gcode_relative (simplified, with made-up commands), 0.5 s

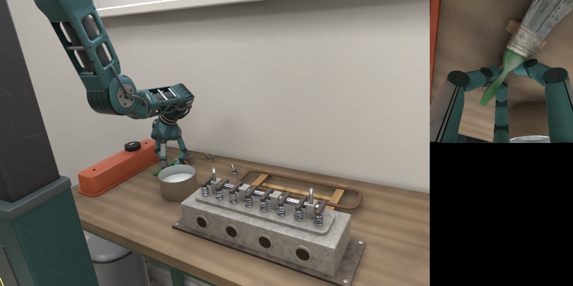R 410 72 28, -9 3 -100, -12 -99 -1, 26, tips 0 -12 153, 22 13 153, -23 13 153. Base. Camera -377 -603 498, 79 49 -37, 49 -87 -10

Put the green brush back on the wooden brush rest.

G91 G1 X-0.6 Y-0.1 Z-2.2 A0.0 B0.0 C0.0 S23.0
M100 (thumb) 0.0 -27.1 18.9
M100 (index) 1.4 1.2 -0.1
M100 (middle) -2.9 1.3 1.7
